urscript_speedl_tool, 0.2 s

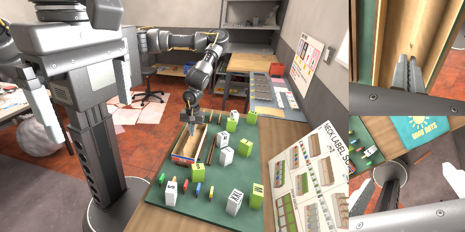R -118 135 241, 0 100 0, -52 0 -85, 110. L 80 558 768, 0 100 0, -94 0 33, 2. Base. Camera 648, -1 51 86, 100 1 0

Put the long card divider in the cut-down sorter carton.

speedl(in_tool([0.000, 0.000, 0.000, 0.00, 0.00, 0.00]), a=5) # right
rq_move(0) # right
speedl(in_tool([0.002, 0.004, 0.066, 0.00, -0.04, 0.00]), a=5) # left
rq_move(255) # left
set_base([0.000, 0.000, 0.00])
